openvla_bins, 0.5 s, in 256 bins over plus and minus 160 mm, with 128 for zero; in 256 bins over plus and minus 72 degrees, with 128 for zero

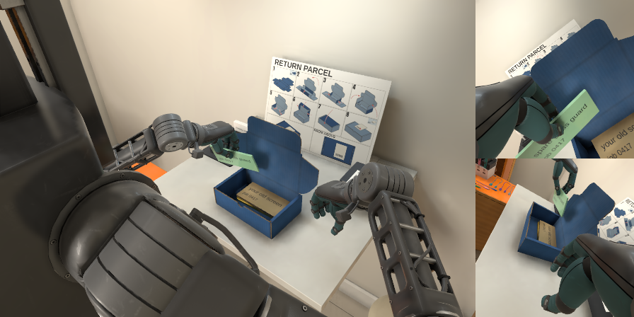R 207 146 779, 5 78 63, -44 -55 71, 41, tips 15 19 124, 21 75 126, 4 75 126, -13 75 122. L -16 -18 964, 35 58 74, -65 72 -26, 0, tips 16 -38 124, 20 -54 125, 4 -51 124, -13 -48 121. Base. Camera 1525, -8 -81 -58

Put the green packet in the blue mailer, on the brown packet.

128 128 128 128 128 128 110 128 128 128 128 128 128 128 128 128 128 128 128 148 138 113 130 129 126 0 128 128 128 128 128 128 128 128 128 128 128 128 128 128 128
